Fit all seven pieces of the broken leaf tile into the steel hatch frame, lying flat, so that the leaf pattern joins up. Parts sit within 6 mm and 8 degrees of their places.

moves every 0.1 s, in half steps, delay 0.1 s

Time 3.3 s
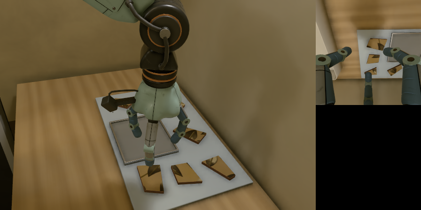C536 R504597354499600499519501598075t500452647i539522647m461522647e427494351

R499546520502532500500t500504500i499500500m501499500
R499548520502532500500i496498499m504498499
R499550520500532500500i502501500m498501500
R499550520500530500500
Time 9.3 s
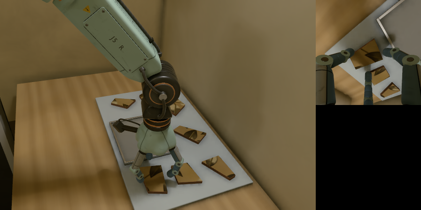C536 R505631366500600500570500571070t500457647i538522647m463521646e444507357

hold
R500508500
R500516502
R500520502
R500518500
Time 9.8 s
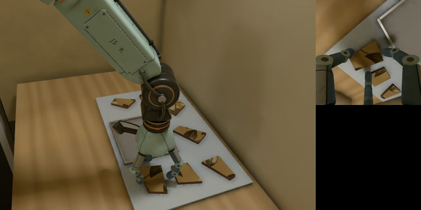C536 R505633366500600500570500571070t500457647i538522647m463521646e445508357

R500516500
R500512500
R500508500
R500504500
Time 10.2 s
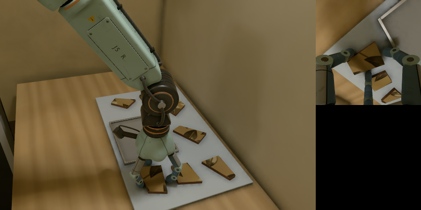C536 R505636366500600500570500571070t500457647i538522647m463521646e446509358

hold
hold
Rt500512500i490494500m510494500
hold
Rt500512500m510494500
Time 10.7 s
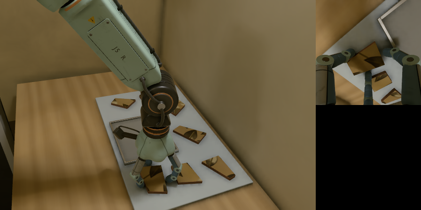C536 R505636366500600500570500571063t500462647i536521647m466519647e446510358

Rt500502499i496498500m501499500
Rt500505498i496498498m505496498
Rt500509497i491495497m510493497
Rm510494497
Ri492496498
Rt500508498m509494498
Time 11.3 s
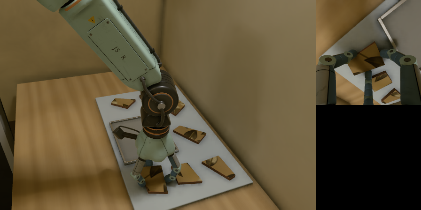C536 R505637366500600500570500571058t500464647i532519646m468519647e446510358

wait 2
R500490500
R500478500
R500466502500498500500
R496462506500492502500
R489464520500480502500
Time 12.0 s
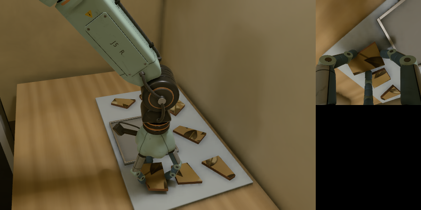C536 R505633366500600500570500572058t500464647i532519646m468519647e444508357

R483472531500466502500
R478480547502450502500
R472492555504440502500
R470498561504434502500m509493497
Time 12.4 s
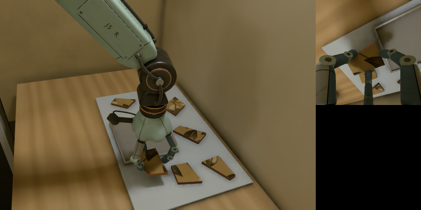C536 R502626373499600500550500587058t500464647i532519646m468519647e440504359

R467500563504430502500
R467500563504430502500
R467500563504430502500
R467500563504430502500
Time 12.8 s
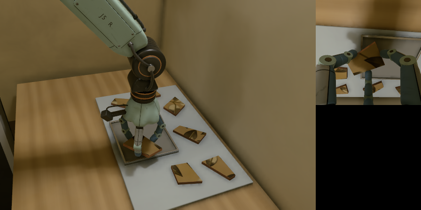C536 R495626386497600502501498600058t500464647i532519646m468519647e437503364

R467502565506430502500
R467508563506432500500
R470516561506432500500
R472520557508436500500
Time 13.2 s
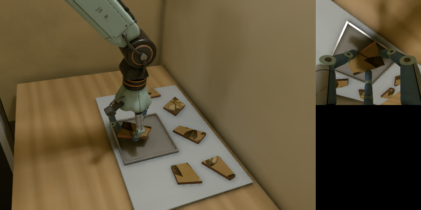C536 R488627400495600503451495587058t500464647i532519646m468519647e435504369

R474520551506444500500
R480516537504460500500
R487512523504474500500
R496506512
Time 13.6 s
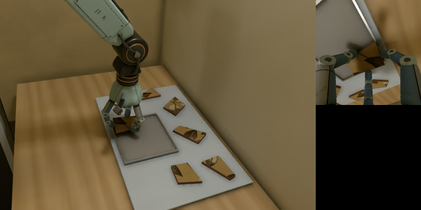C536 R482631411493600504420492560058t500464647i532519646m468519647e435506375

R498502504502496500500
hold
hold
R502502498500500502500
